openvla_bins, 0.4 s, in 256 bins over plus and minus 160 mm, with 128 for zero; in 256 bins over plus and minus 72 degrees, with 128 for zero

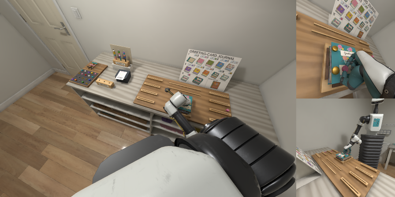R 243 50 761, 0 56 83, 77 -53 36, 8, tips 18 31 106, 18 62 108, 6 45 62, -10 43 56, -22 42 51. Base. Head -25 55. Camera 733, 0 -57 -82

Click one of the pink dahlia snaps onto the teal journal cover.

128 129 128 128 128 128 0 128 126 129 128 130 129 128 128 128 128 128 128 128 128 128 128 128 128 128 128
